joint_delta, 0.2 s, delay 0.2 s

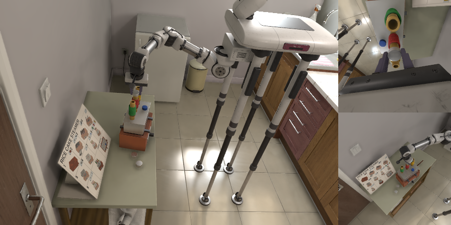R joints 17 112 -92 86 107 -101 -21, 731 212 319, 1 -22 -97, 100 0 1, 34. Torso joints 673. Base. Camera 715 1347 1113, -12 -77 -62, -99 6 12

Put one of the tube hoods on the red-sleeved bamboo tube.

R561472539542511574491497 B500500500
